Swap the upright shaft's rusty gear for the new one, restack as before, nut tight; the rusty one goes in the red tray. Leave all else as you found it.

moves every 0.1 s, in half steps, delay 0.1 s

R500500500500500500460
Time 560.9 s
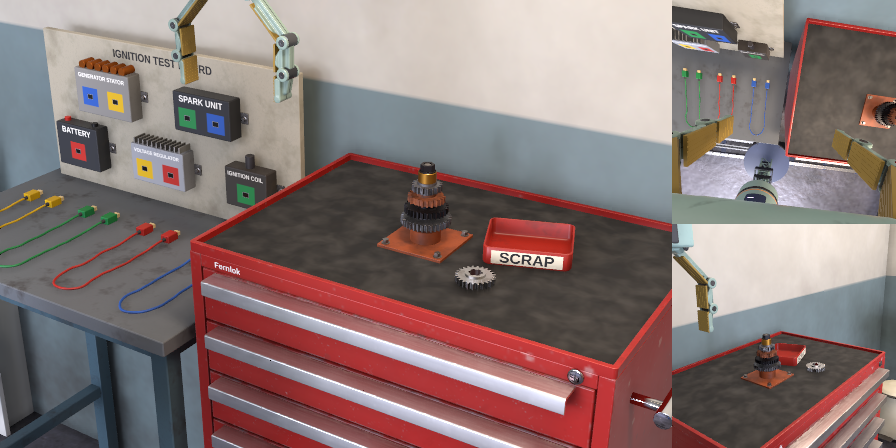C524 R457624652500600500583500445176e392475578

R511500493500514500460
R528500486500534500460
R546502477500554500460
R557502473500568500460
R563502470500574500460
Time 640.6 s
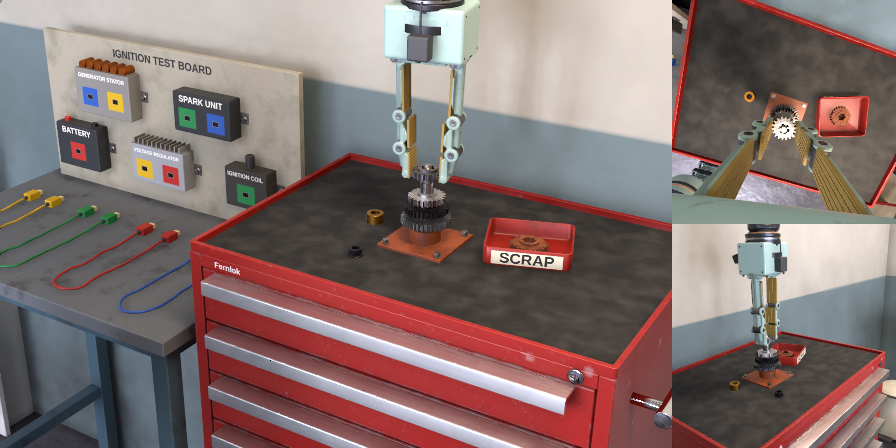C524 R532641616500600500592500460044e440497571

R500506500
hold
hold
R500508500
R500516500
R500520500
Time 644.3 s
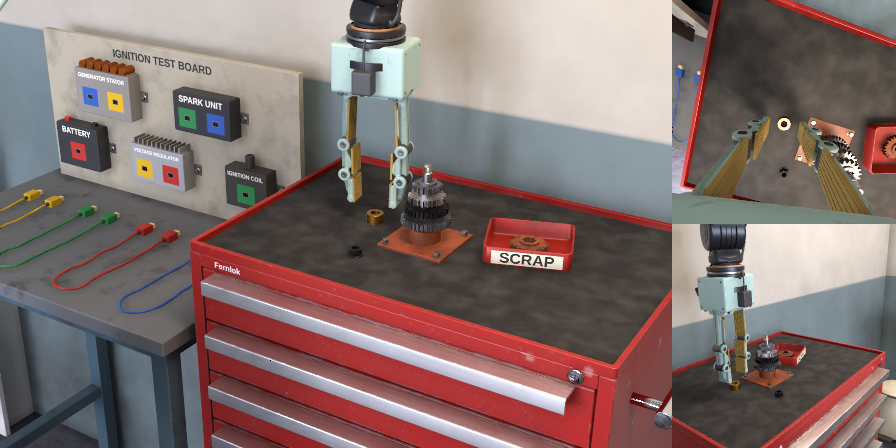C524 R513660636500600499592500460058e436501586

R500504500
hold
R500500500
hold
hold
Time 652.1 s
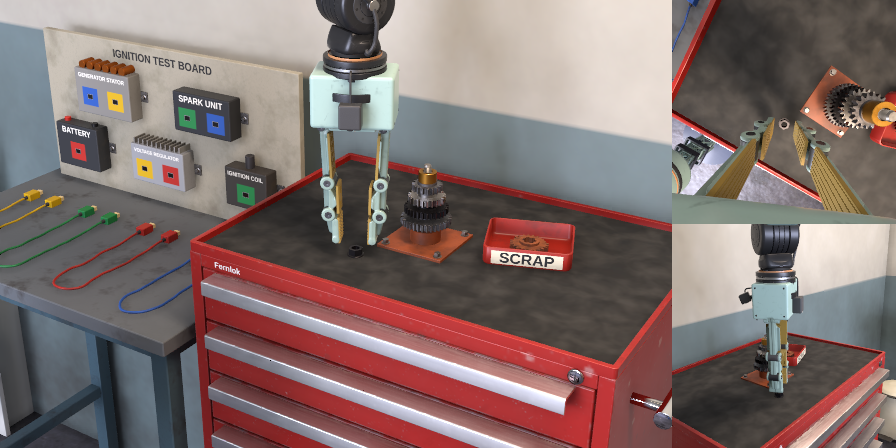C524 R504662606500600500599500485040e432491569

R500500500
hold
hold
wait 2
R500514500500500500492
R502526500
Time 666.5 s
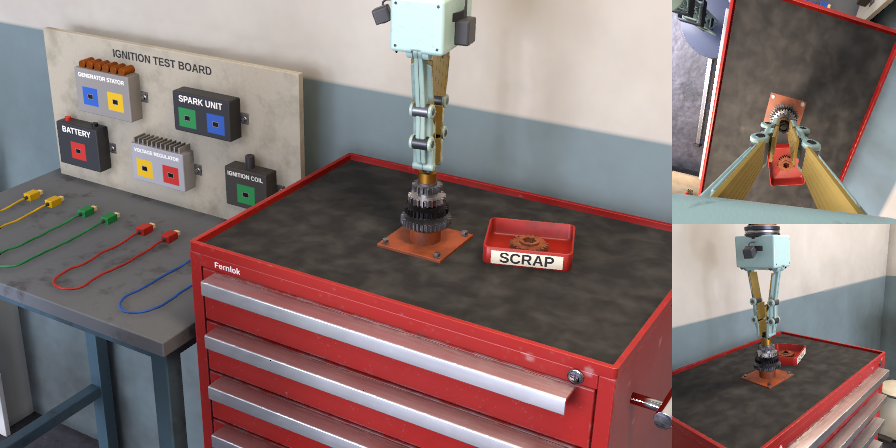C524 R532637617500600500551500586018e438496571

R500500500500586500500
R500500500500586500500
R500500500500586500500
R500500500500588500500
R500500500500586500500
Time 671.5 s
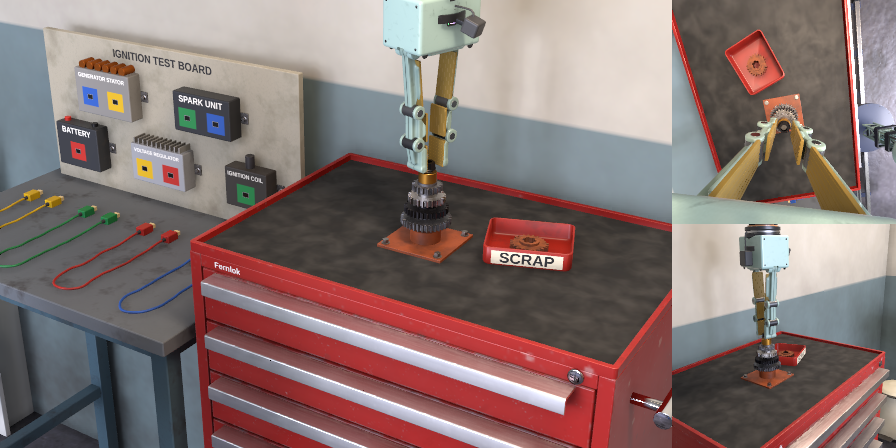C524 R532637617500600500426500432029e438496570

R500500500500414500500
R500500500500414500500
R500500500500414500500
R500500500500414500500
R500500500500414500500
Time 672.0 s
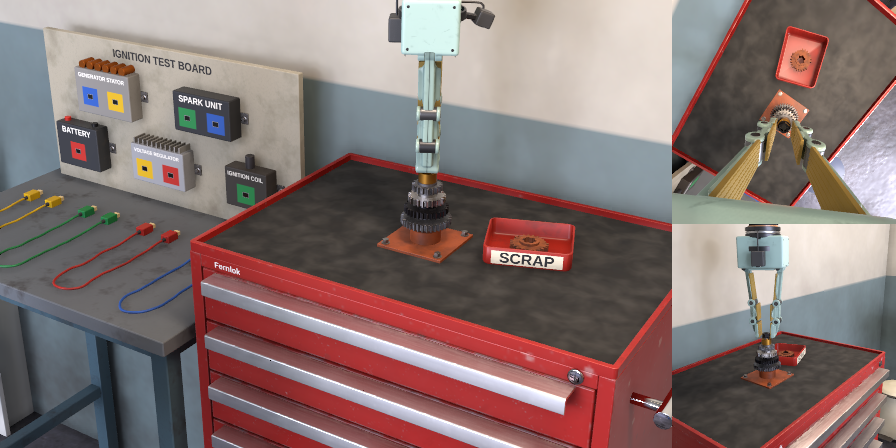C524 R532637617500600500495500400029e438496570

R500500500500414500500
R500500500500414500500
R500500500500414500500
R502500500500414500500
R500500500500414498500
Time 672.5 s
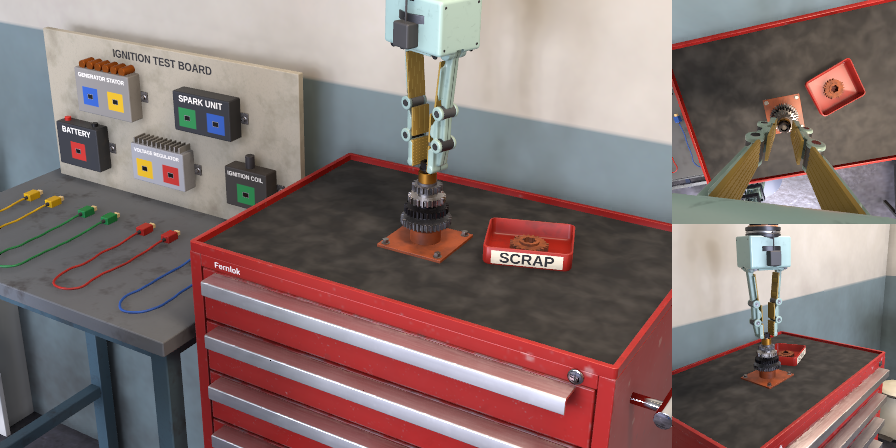C524 R532637617500600500567501426029e439496570

R500500500500414498500
R500500500500414500500
R500500500500414500500
R500500500500414500500
R500498500500414500500
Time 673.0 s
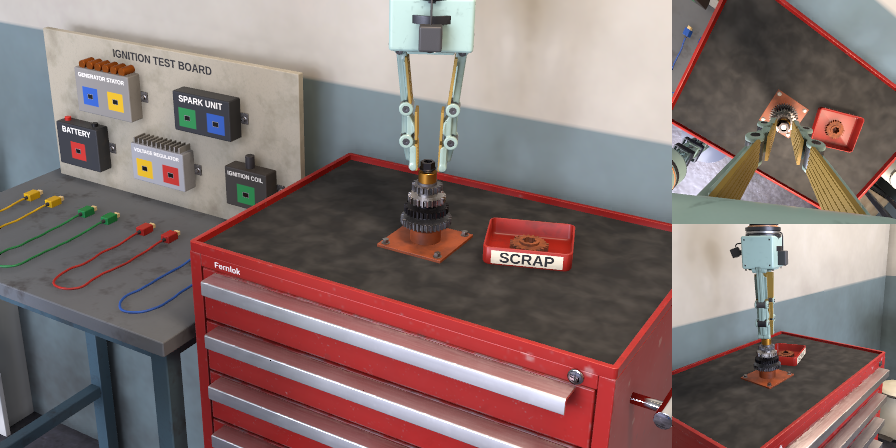C524 R532637616500600500600500494029e439496570

R500500500500414500500
R500500500500414500500
R500500500500414500500
R500500500500414500500
R500500500500414500500
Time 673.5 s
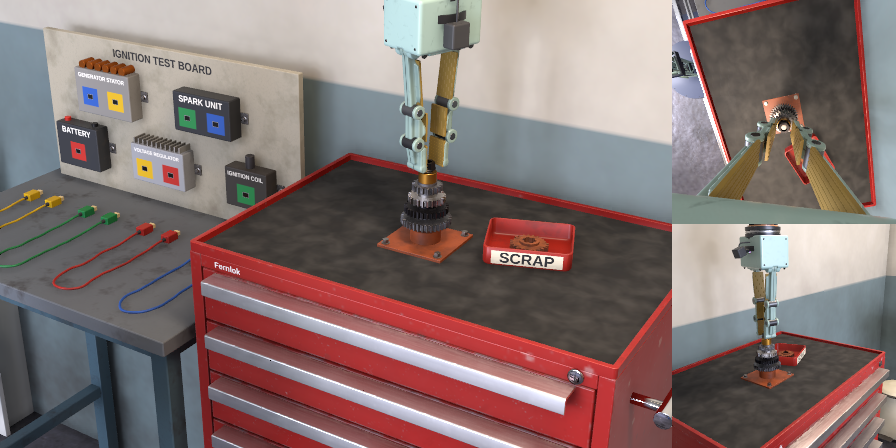C524 R532637617500600500575500566029e439496570

R500500500500414500500
R500500500500414500500
R500500500500434500500
hold
R500500500500494500500
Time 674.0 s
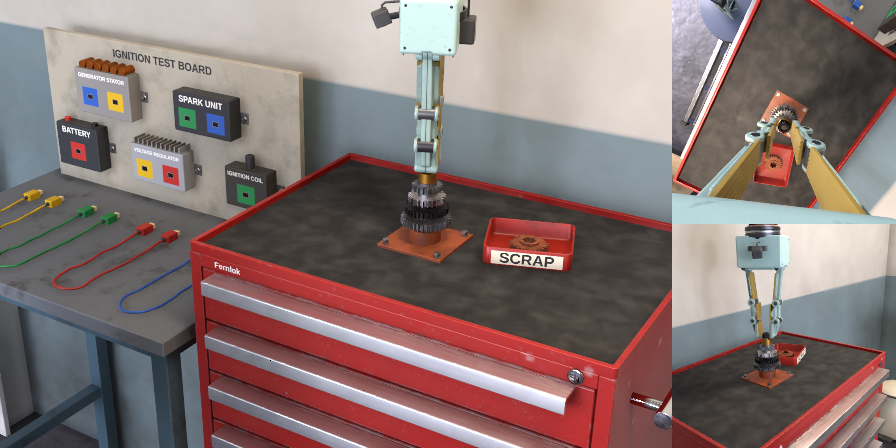C524 R532637617500600500517500599029e439496571

hold
R500500500500500500471
hold
hold
hold
hold
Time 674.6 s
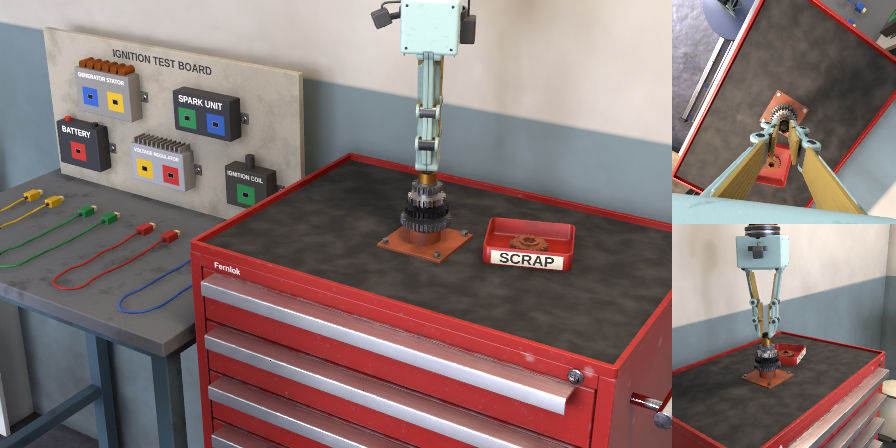C524 R532637617500600500517500599018e439496571

R500500500500522500500
R500500500500556500500
R500500500500580500500
R500500500500586500500
R500500500500586500500
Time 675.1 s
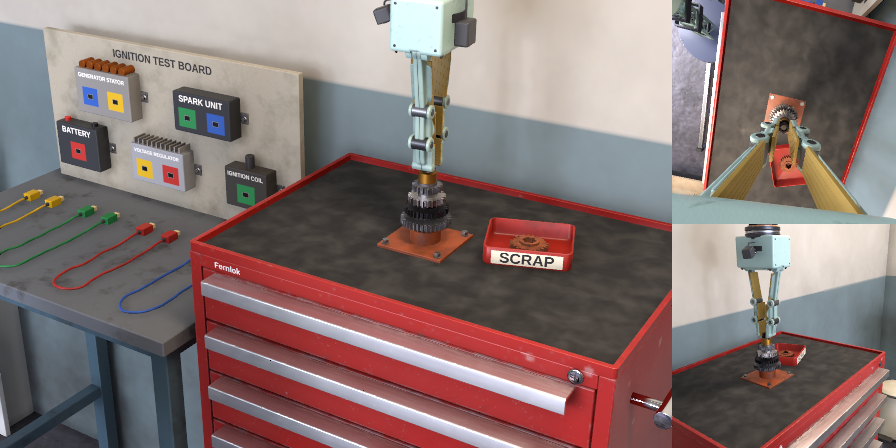C524 R532637617500600500555500584018e439496571

R500500500500586500500
R500500500500586500500
R500500500500586500500
R500500500500586500500
R500500500500586500500
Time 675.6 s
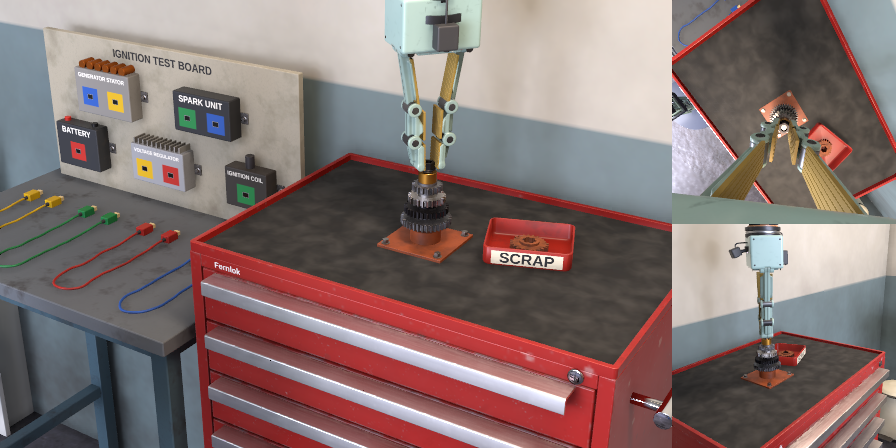C524 R532637617500600500598500521018e439496570

R500500500500586500500
R500500500500586500500
R500500500500586500500
R500500500500586500500
R500500500500586500500
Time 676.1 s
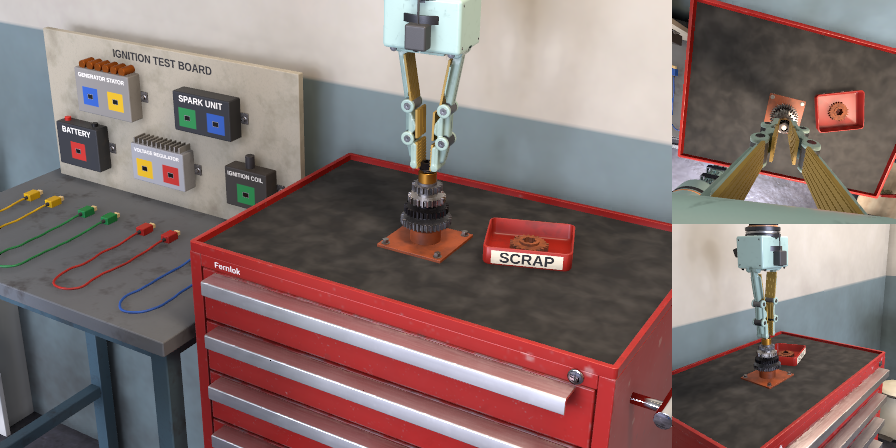C524 R532637617500600500584500446018e439496570

R500500500500586500500
R500500500500586500500
R500500500500586500500
R500500500500586500500
R500500500500586500500
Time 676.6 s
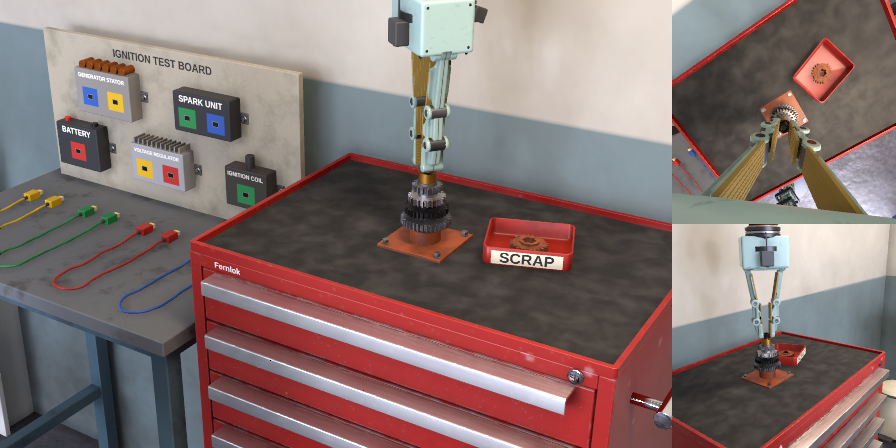C524 R532637617500600500522500403018e438496570

R500500500500586500500
R500500500500586500500
R500500500500586500500
R500500500500586500500
R500500500500586500500
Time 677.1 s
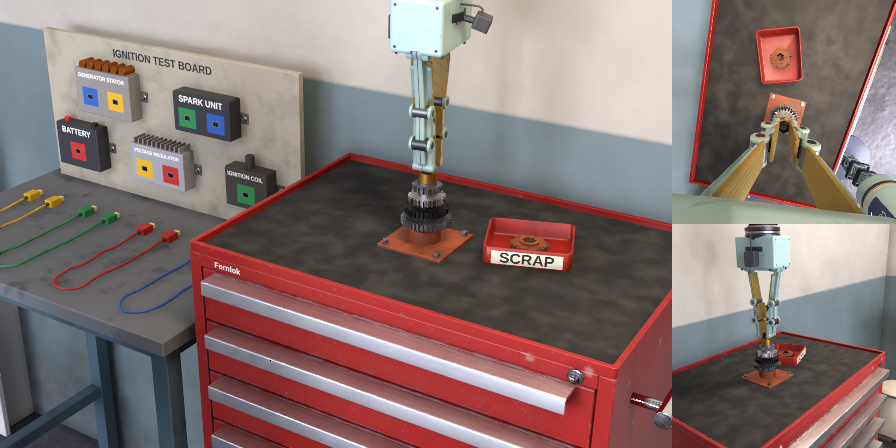C524 R532637617500600500441500419018e438496571

R500500500500586500500
R500500500500586500500
R500500500500586500500
R500500500500586500500
R500500500500588500500
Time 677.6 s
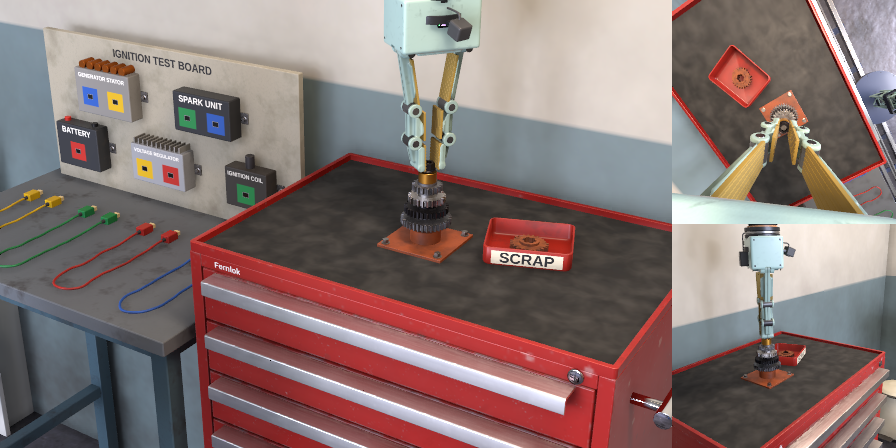C524 R532637617500600500401500484018e439496571

R500500500502588500500
R500500500502586500500
R500500500500586500500
R500500500500580500500
R500500500500552500500
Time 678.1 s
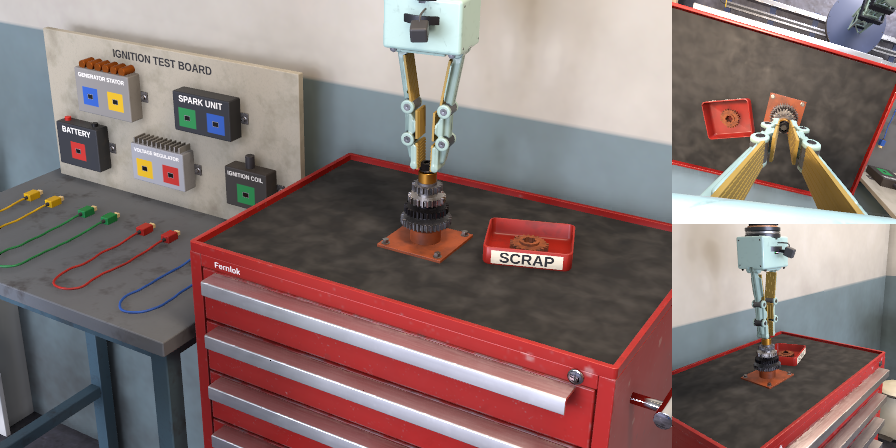C524 R532637617500600500414500551018e439496571

hold
hold
hold
R500500500500500500511
hold
hold
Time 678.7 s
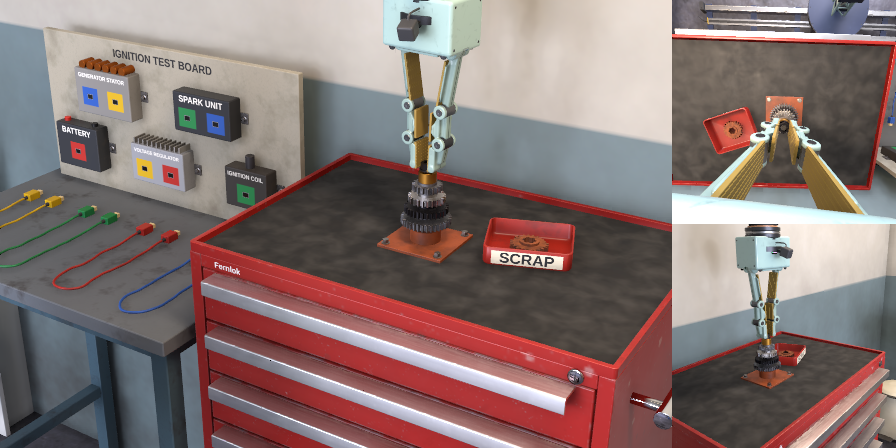C524 R532637617500600500423500564018e439496571

hold
R500500500500482500500
R500500500500448500500
R500500500500422500500
R500500500500414500500
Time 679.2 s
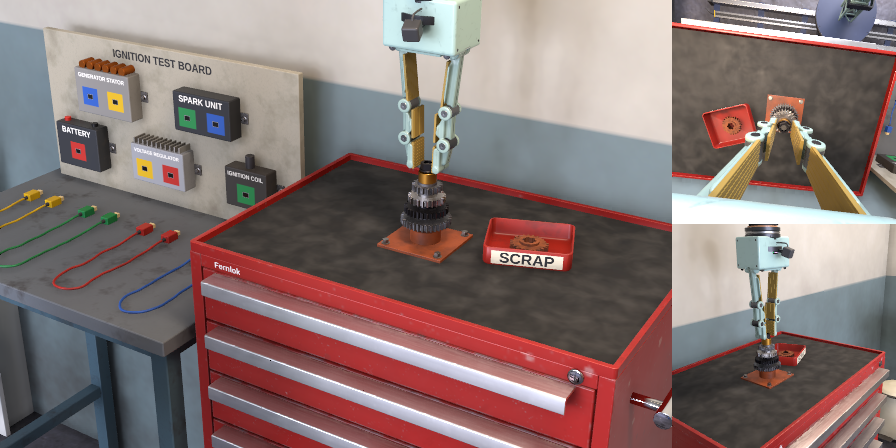C524 R532637617500600500414500551029e438496571

R500500500500414500500
R500500500500414500500
R500500500500414500500
R500500500500414500500
R500500500500412500500
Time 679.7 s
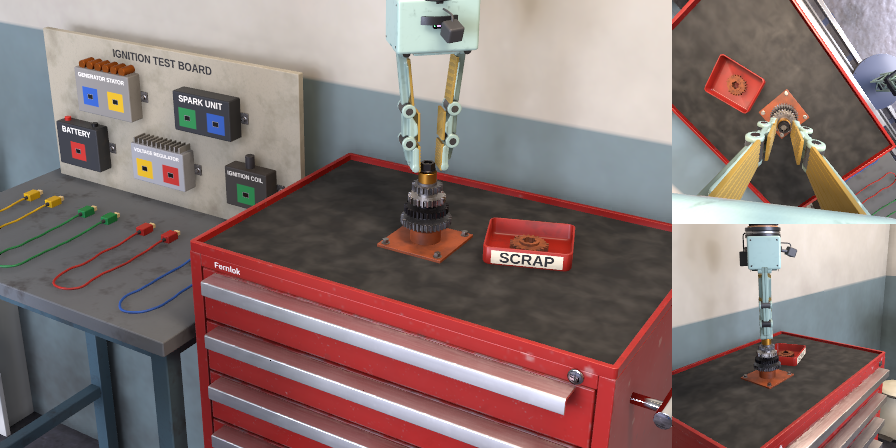C524 R532637617500600500403500476029e438496570

R500500500500414500500
R500500500500414500500
R500500500500414500500
R500500500500414500500
R500500500500414500500
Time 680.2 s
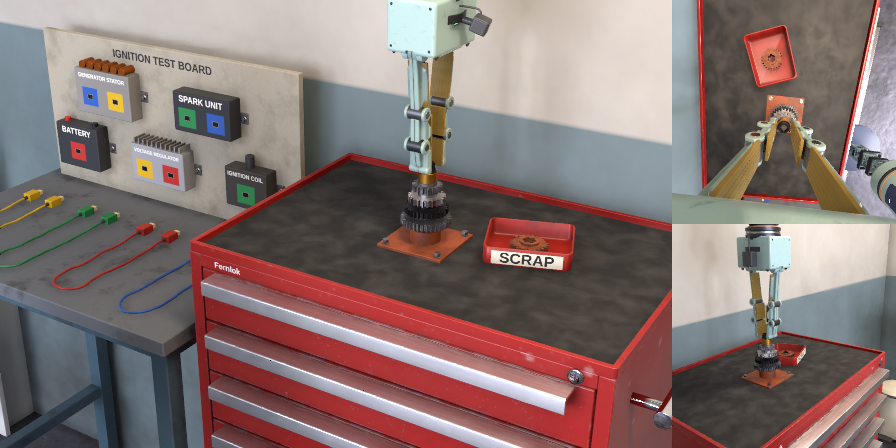C524 R532637617500600500448500415029e439496570

R500500500500414500500
R500500500500414500500
R500500500500414500500
R500500500500414498500
R500500500500414498500
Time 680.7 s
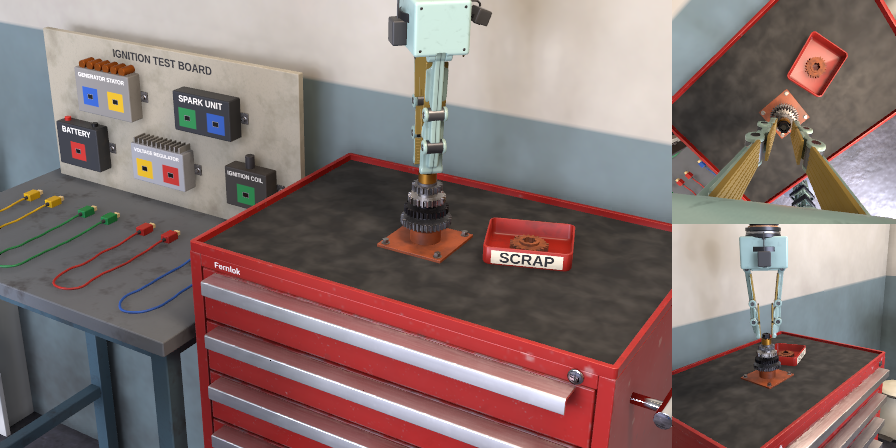C524 R532637617500600500530501405029e439496570

R500500500500414500500
R500500500498414500500
R500500500500414500500
R500498500500412500500
R502500498500414500500
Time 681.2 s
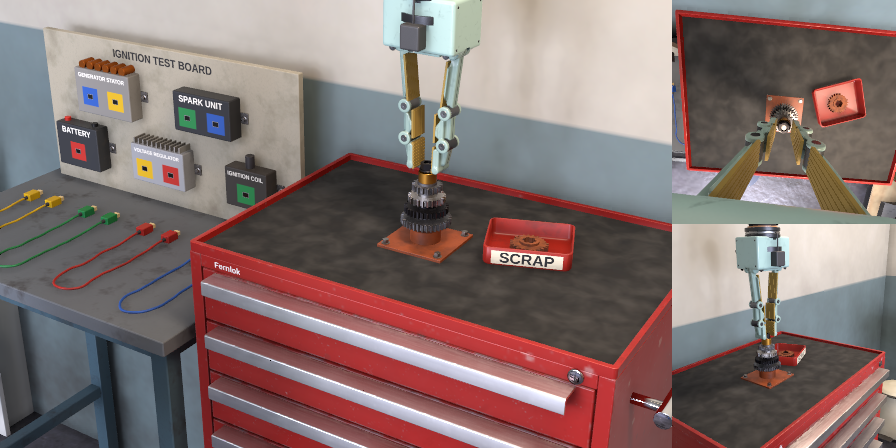C524 R532637617500600500589500453029e439496570

R500502500500414500500
R500500500500414500500
R500500500500414500500
R500500502500414500500
R500500500500414500500
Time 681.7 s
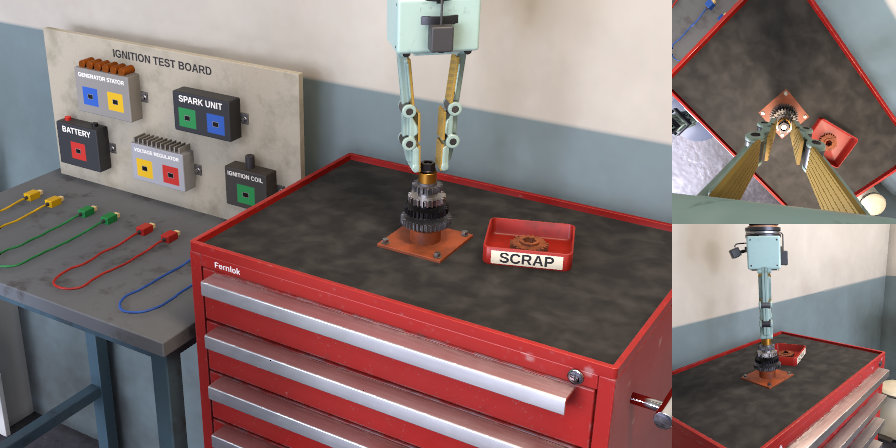C524 R532637616500600500598500522029e439496570

R500500500500414500500
R500500500500414500500
R500500500500414500500
R500500500500414500500
R500500500500418500500
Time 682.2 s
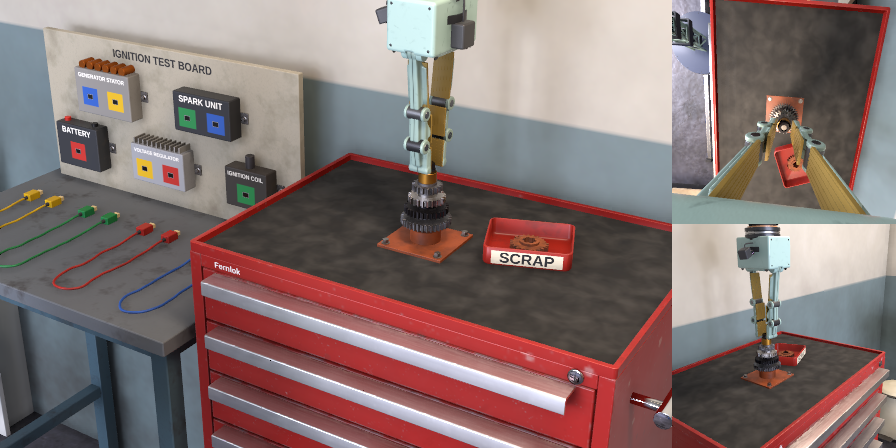C524 R532637616500600500547500588029e439496571

R500500500500446500500
R500500500500478500500
hold
hold
R500500500500500500471
